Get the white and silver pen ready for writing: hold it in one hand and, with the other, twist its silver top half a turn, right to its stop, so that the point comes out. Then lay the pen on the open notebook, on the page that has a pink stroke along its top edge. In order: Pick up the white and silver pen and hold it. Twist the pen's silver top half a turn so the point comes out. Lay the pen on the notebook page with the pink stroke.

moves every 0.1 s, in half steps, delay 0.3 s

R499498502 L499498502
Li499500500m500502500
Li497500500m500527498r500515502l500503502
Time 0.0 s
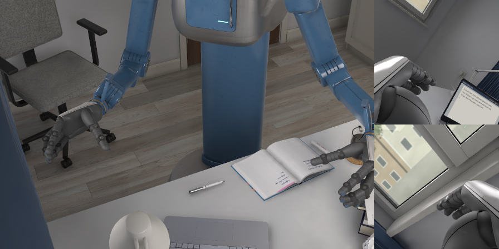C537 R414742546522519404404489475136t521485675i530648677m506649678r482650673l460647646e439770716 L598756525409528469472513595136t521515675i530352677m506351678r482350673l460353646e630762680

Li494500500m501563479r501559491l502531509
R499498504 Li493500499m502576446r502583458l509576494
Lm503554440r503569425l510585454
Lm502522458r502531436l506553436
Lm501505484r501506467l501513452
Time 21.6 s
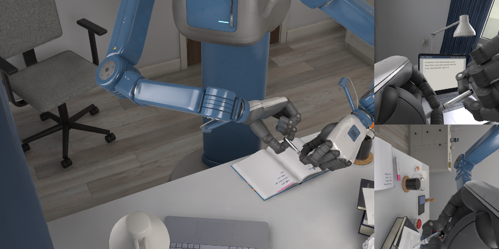C537 R571738541566568467551492586003t525549654i525586657m509561606r486557594l469555584e440718606 L577748537425565507524517596000t524445654i526424656m509436589r486439579l469440572e679725660

Ri500495500
Ri501495500
Rt500502499i500498499
Rt501508498i501495497m500500497r500500497l501500498
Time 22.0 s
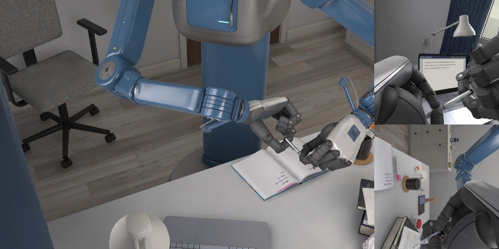C537 R571738541566568468551492586000t525550655i526580657m509562606r486557594l469555584e440718606 L577748537424565507524517596000t524445654i526424656m509436589r486439579l469440572e679725660

Rt501509497i501495496m500499495r500500496l501501496 Li507527479
Rt500506498i501496497r500500496
Ri501495497m500500495r500500496l501501496
Rm500500495r500500496l501501497
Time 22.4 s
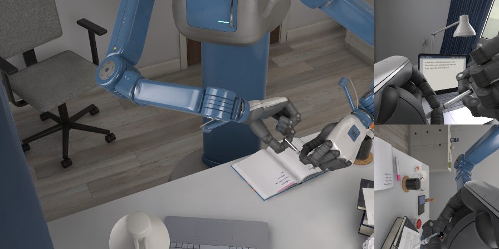C537 R571738541566568467551492586000t525549654i526576657m509562605r486557593l470555584e440718606 L577748537424565507524517596000t525445654i526424656m509436589r486439579l469440572e679725660

Rr500501496l501501497
Rm500500496r500501496l500501497
Rm500500496r500501496l500501497e499490492
Re486472485
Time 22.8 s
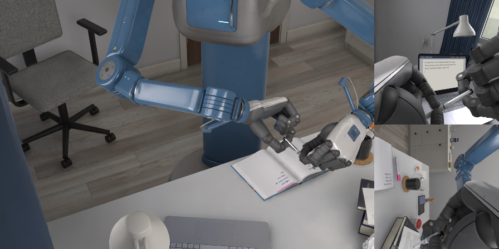C537 R571738541566568468551491586000t525551654i527577656m509561598r486557588l470557579e440718606 L577748537424565507524517596000t525445654i526424656m509436589r486439579l469440572e679725660

Rm500501496r499501496l500501497e478456479
Re477448478
Rt501506497i501494497r499502498l500501498e478448479
Rt501507497i501493497m500502498r500502499e483448480
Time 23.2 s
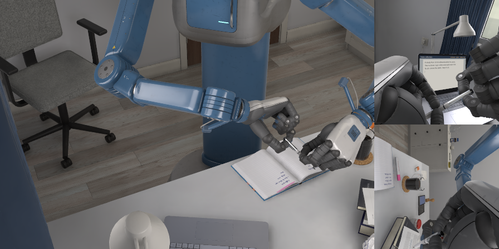C537 R571739542566568468551491586000t525551654i527577656m509561593r486558583l470558575e438716605 L577748537424565507524517596000t525445654i526424656m509436589r486439579l469440572e679726660

R499496502500500500500t501508497i501492496r500502499e488448479
Rr500502499e490448480
R497498500505506496500t500505498i501495497e488466489 Lt506476488
R497496500513514492500t500506498
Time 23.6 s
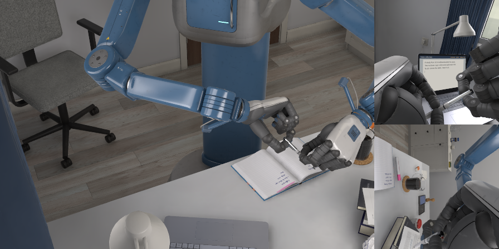C537 R571739542566568468551492586000t525551654i527577656m509563590r486560580l469559573e433705601 L577748537424565507524517596000t525445654i526424656m509436589r486439579l469440572e679726660

R496498502524526488500i501494497
R496498502533534482500t501507497i501493496
R497498500537540478500t501508497i501492496
R497498500541544476500t501509496i502491495
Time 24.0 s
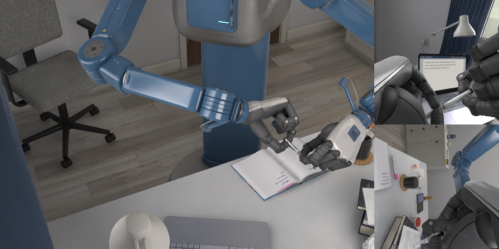C537 R571738541566568468555487583000t524551654i526577656m509564589r486561580l469559572e429698599 L577748537424565507524517596000t525445654i526424656m509436589r486439579l469440572e679726660

R497498500541546476500t501511495i502490495
R496498499542546477500t501512495i502489494
R497498500541546476500t502512495
R496498499540546477500
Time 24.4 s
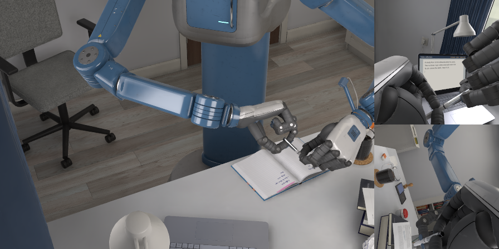C537 R571738541565569468571459558000t524551654i526577656m509564589r486561580l469559572e423706605 L577748537424565507524517596000t525445654i526424656m509436589r486439579l469440572e679725660

R496500502536542479500t502511495
R496498502532536481500
R496500502526532485500
R499498502522528487500
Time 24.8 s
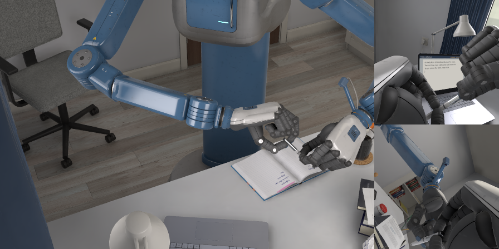C537 R570738540565569468575436517000t524552654i526577657m509564589r486561580l469559572e416710611 L577748537424565507524517596000t526445654i526424656m509436589r486439579l469440572e679726660

R499498502520524487500
R498498503521522488500
R498498503521524488500
R498498503521526488500
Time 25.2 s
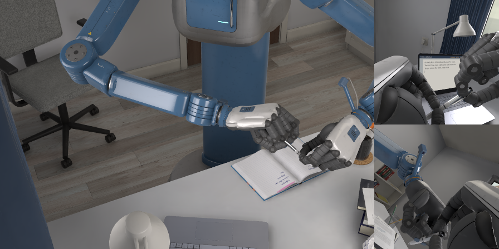C537 R570738540566568468568428485000t524552654i526577657m509564589r486561580l469559572e411705610 L577748537424565507524517596000t526445654i526424656m509436589r486439579l469440572e679726660

R498500503524528488500
R496498502527530488500
R498500503531534486500
R498500503536538482500e519486484
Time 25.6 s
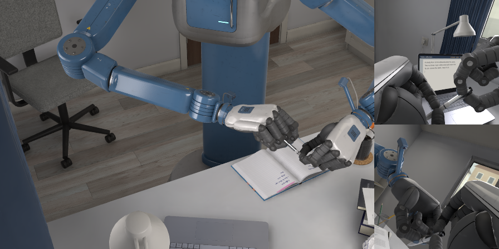C537 R570738540566567468556426463000t524552654i526577656m509564589r486561580l469559572e410698608 L577748537424565507524517596000t526445654i526424656m509436589r486439579l469440572e679725660

R498500503540542480500
R498500503542544481500
R496502505543546480500e533520490
R498500506543546480500
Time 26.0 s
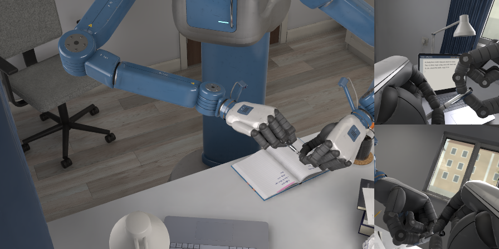C537 R570739540567567468536433435000t524552654i526577656m509564589r486561580l469559572e412694605 L577748537425565507524517596000t526445654i526424656m509436589r486439579l469440572e679725660

R498500506543546480500
R498500506543546480500e549536494 Lt504476488i507527478
R498500506543546480500
R499498504542546481500
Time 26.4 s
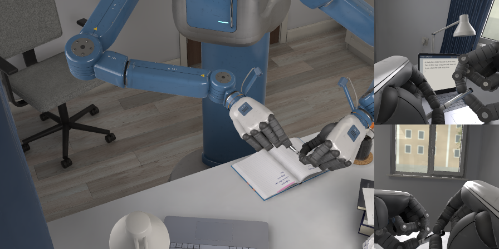C537 R569739540567567468502455411000t524552654i526577656m509564589r486561580l469559572e417699604 L577748537425566507524517596000t526445654i526424656m509436589r486439579l469440572e679725659

R499500504542546481500e562540497
R501500506543546480500
R499498504541546478500e566536499
R499498504540546480500e564526495
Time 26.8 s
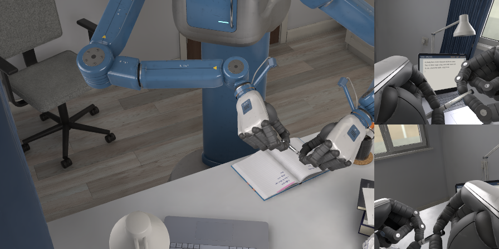C537 R569740540566568468468488406000t524552654i526577657m509564589r486561580l469559572e427707604 L577748537425566507524517596000t526445655i526424656m509436589r486439579l469440572e679725659

R499498504536540482500e552498484
R499498504531534486500e538476476
R499496502523524490500e525470476
R499496504518518493500e519476482
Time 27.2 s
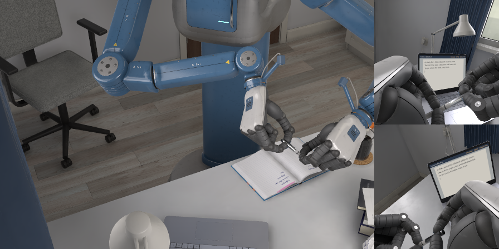C537 R569740541566567468440522423000t523552654i526577657m509564589r486561580l469559572e438715604 L577748537425565507524517596000t526445655i526424656m509436589r486439579l469440572e679725659

R498496503510510497500t504509496i502490495
Rt504508497i502491496
R498496503502502501500t504509496i502490495
Rt504511495i502489494
